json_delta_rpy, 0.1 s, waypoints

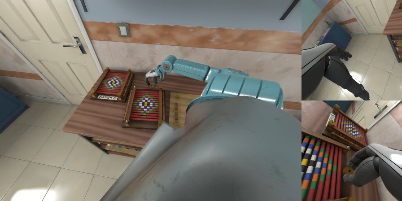R 427 -482 913, -1 0 -100, 100 10 -1, 20, tips 15 29 124, 24 64 125, 6 64 125. L 367 336 1105, 0 0 -100, -100 0 0, 96, tips 15 12 123, 21 -106 124, 4 -106 125. Base. Head -52 51. Camera 96 -59 1416, 39 -49 -78, -78 -62 0

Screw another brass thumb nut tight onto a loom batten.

{"right": {"position": {"x": 74.6, "y": 24.3, "z": -2.2}, "rotation": {"roll": 0.3, "pitch": -0.5, "yaw": -0.9}, "grip": 0.05, "thumb": {"thumb_x": 2.0, "thumb_y": 16.4, "thumb_z": -5.0}, "index": {"index_x": -1.0, "index_y": -9.5, "index_z": -3.0}, "middle": {"middle_x": -0.5, "middle_y": -8.5, "middle_z": -3.0}}, "left": {"position": {"x": -0.1, "y": -0.1, "z": -0.8}}, "base": {"forward": 0.3, "left": 0.2, "turn_left": 0.0}, "head": {"pan": 0.1, "tilt": 0.0}}
